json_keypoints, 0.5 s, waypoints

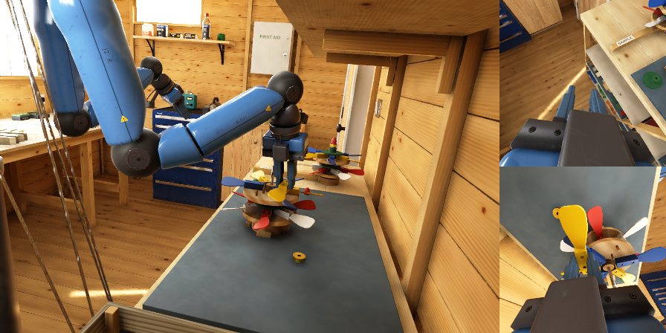R 505 -285 186, 23 11 -97, -59 81 -4, 19. L 504 370 255, 64 23 -73, 15 -97 -18, 30. Base. Camera 16 -865 432, 53 80 -27, 84 -53 8
{"right": {"points": [478.0, -298.6, 301.8, 516.5, -300.6, 186.5, 493.6, -269.4, 184.8]}, "left": {"points": [427.7, 342.7, 342.7, 508.0, 346.2, 250.2, 500.6, 394.5, 259.0]}, "base": [0.0, 0.0, 0.000]}

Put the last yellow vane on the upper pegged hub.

{"right": {"points": [461.5, -220.8, 304.2, 492.8, -222.8, 188.0, 487.1, -203.6, 187.9]}, "left": {"points": [427.5, 342.8, 342.7, 507.8, 346.2, 250.2, 500.5, 394.6, 259.0]}}
